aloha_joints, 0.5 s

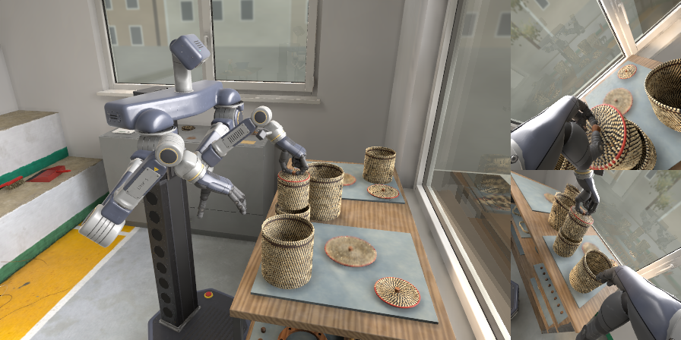R joints 82 64 -50 119 95 -99 -15, 360 -279 262, 2 3 -100, 71 70 3, 96, tips 15 -12 123, 21 106 124, 4 106 125, -13 107 122, -28 104 102. L joints -79 69 57 114 -71 -89 -12, 447 56 258, 6 0 -100, -98 -17 -6, 2, tips 16 -34 106, 18 -58 108, 7 -45 63, -10 -43 56, -22 -42 51. Torso joints 630. Base. Camera 865 -992 752, -44 81 -39, 88 48 -1
[-1.385, 1.202, 0.987, 1.988, -1.236, -1.549, -0.202, 0.02, 0.016, -0.034, 0.106, 0.018, -0.058, 0.108, 0.007, -0.045, 0.063, -0.010, -0.043, 0.056, -0.022, -0.042, 0.051, 1.427, 1.122, -0.867, 2.070, 1.656, -1.725, -0.255, 1.00, 0.015, -0.012, 0.123, 0.021, 0.106, 0.124, 0.004, 0.106, 0.125, -0.013, 0.107, 0.122, -0.028, 0.104, 0.102, 0.630, 0.000, 0.000, 0.000]

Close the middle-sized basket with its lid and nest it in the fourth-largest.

[-1.405, 1.152, 1.029, 2.006, -1.190, -1.528, -0.181, 0.00, 0.018, -0.047, 0.099, 0.021, -0.043, 0.099, 0.007, -0.044, 0.063, -0.011, -0.043, 0.055, -0.022, -0.042, 0.051, 1.428, 1.121, -0.867, 2.071, 1.656, -1.725, -0.255, 1.00, 0.015, -0.012, 0.123, 0.021, 0.106, 0.124, 0.004, 0.106, 0.125, -0.013, 0.107, 0.122, -0.028, 0.104, 0.102, 0.630, 0.000, 0.000, 0.000]
